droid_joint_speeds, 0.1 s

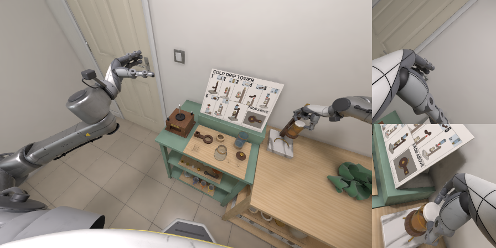R joints 54 75 -65 80 99 -39 -16, 705 -507 223, 0 0 -100, 89 45 0, 26, tips 15 21 122, 17 78 123, 7 48 72, -11 44 64. L joints 14 63 -21 138 -15 -44 158, 580 242 544, 64 -77 1, -76 -64 -14, 104, tips 9 10 133, 25 -112 135, 7 -113 135, -11 -113 131. Torso joints 840. Base. Camera 133 13 756, 66 11 -75, 17 -99 0

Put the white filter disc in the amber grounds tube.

[-0.12, 0.00, 0.07, -0.02, 0.09, 0.16, -0.14, 0.90, 0.000, 0.000, 0.000, 0.000, 0.000, 0.000, 0.000, 0.000, 0.000, 0.000, 0.000, 0.000, 0.00, 0.00, 0.00, 0.00, 0.00, 0.00, 0.00, 0.00, 0.000, 0.000, 0.000, 0.000, 0.000, 0.000, 0.000, 0.000, 0.000, 0.000, 0.000, 0.000, 0.001, 0.000, 0.000, 0.00]
